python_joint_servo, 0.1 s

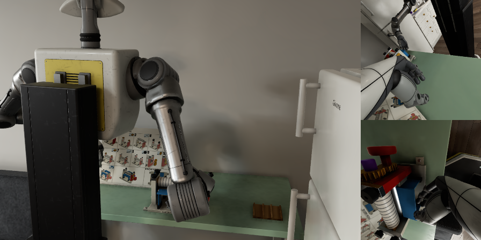R joints -31 29 -19 126 52 -51 122, 327 -174 81, 44 89 -8, 4 -11 -99, 18, tips 16 33 134, 25 68 135, 6 68 135, -11 68 131. L joints 14 59 -35 120 89 -74 -68, 402 268 132, 0 0 -100, 34 94 0, 36, tips 14 -25 134, 26 -77 136, 6 -77 135, -11 -43 71. Torso joints 924. Base. Camera -949 -718 707, 91 36 -21, 37 -93 1
right.servo_j([-0.535, 0.513, -0.335, 2.199, 0.909, -0.884, 2.131])
right.gripper.move(0.018)
right.move_thumb(0.016, 0.033, 0.134)
right.move_index(0.025, 0.068, 0.135)
right.move_middle(0.006, 0.068, 0.135)
right.move_ring(-0.011, 0.068, 0.131)
left.servo_j([0.241, 1.026, -0.611, 2.096, 1.550, -1.288, -1.183])
left.gripper.move(0.036)
left.move_thumb(0.014, -0.025, 0.134)
left.move_index(0.026, -0.077, 0.136)
left.move_middle(0.006, -0.077, 0.135)
left.move_ring(-0.011, -0.043, 0.071)
torso.move(0.924)
base.move(0.000, 0.000, 0.000)

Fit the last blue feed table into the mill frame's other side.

right.servo_j([-0.570, 0.533, -0.325, 2.215, 0.932, -0.867, 2.109])
right.gripper.move(0.019)
left.servo_j([0.242, 1.025, -0.611, 2.095, 1.550, -1.288, -1.184])
left.move_thumb(0.015, -0.025, 0.134)
left.move_ring(-0.011, -0.044, 0.070)
